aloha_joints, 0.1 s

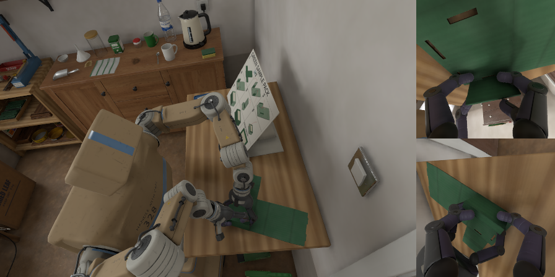R joints 132 -5 -110 112 -62 0 17, 400 -27 39, 46 8 -89, -87 -15 -46, 38, tips 0 -27 131, 0 27 131. L joints 110 8 -104 86 -56 25 -29, 403 -6 6, -8 -40 -91, 91 -41 10, 39, tips 0 27 129, 0 -28 130. Torso joints 370. Base. Camera 473 -294 922, -21 58 -79, 98 14 -16
[1.924, 0.141, -1.809, 1.499, -0.972, 0.440, -0.513, 0.31, 0.000, 0.027, 0.129, 0.000, -0.028, 0.130, 2.311, -0.091, -1.928, 1.958, -1.084, 0.007, 0.304, 0.30, 0.000, -0.027, 0.131, 0.000, 0.027, 0.131, 0.370, 0.000, 0.000, 0.000]

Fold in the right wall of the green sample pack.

[1.915, 0.143, -1.815, 1.505, -0.965, 0.430, -0.523, 0.41, 0.000, 0.028, 0.130, 0.000, -0.040, 0.136, 2.294, -0.098, -1.941, 1.944, -1.079, 0.013, 0.293, 0.29, 0.000, -0.026, 0.133, 0.000, 0.026, 0.131, 0.369, 0.000, 0.000, 0.000]
